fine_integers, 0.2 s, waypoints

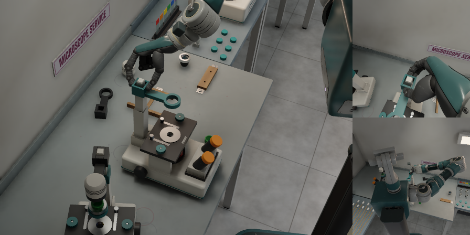R 518 -73 285, 16 51 -84, 95 -30 0, 29, tips 16 26 124, 23 70 125, 7 70 125, -10 43 56, -22 42 51. Base. Camera 385 862 1186, 3 -68 -73, -99 -9 5
51830,-7330,28532,-22021,-16162,-6384,2867,1584,2591,12387,2350,6955,12522,662,6962,12492,-1031,4296,5610,-2196,4172,5061,0,0,0

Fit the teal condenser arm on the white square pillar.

51794,-7315,28182,-22019,-16151,-6373,1418,1818,4600,11780,2229,5928,12278,611,6035,12176,-1066,4245,5576,-2158,4170,5054,11,1,-1
